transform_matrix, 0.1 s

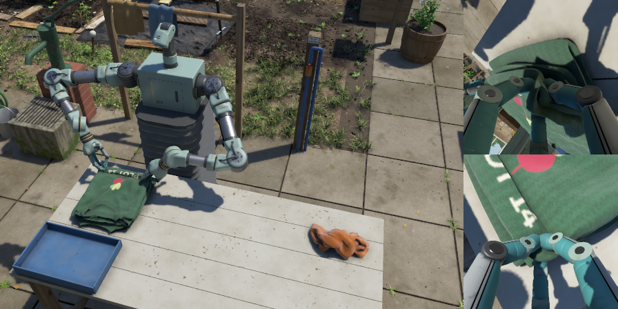R 366 -259 64, 28 50 -82, 55 -78 -29, 2, tips 0 -7 146, 5 2 147, -13 7 147. L 365 -30 60, -1 -66 -75, 6 75 -66, 8, tips 0 9 146, 11 -8 146, -8 -9 148. Base. Camera 1624 730 1523, -71 -19 -68, -27 96 1
right matrix: 0.787 0.548 0.282 0.366 0.368 -0.785 0.499 -0.259 0.495 -0.289 -0.819 0.064; gripper: 0.002; thumb: 0.000 -0.007 0.146; index: 0.005 0.002 0.147; middle: -0.013 0.007 0.147
left matrix: -0.998 0.062 -0.010 0.365 0.054 0.750 -0.659 -0.030 -0.033 -0.659 -0.752 0.060; gripper: 0.008; thumb: 0.000 0.009 0.146; index: 0.011 -0.008 0.146; middle: -0.008 -0.009 0.148
base: 0.000 0.000 0.000

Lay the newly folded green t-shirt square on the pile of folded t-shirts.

right matrix: 0.787 0.549 0.282 0.368 0.368 -0.785 0.499 -0.257 0.495 -0.288 -0.820 0.065; gripper: 0.035; thumb: 0.000 -0.028 0.146; index: 0.025 0.015 0.146; middle: -0.025 0.015 0.146
left matrix: -0.998 0.064 -0.009 0.364 0.054 0.756 -0.653 -0.032 -0.035 -0.652 -0.758 0.063; gripper: 0.037; thumb: 0.000 0.030 0.146; index: 0.025 -0.015 0.146; middle: -0.026 -0.014 0.146
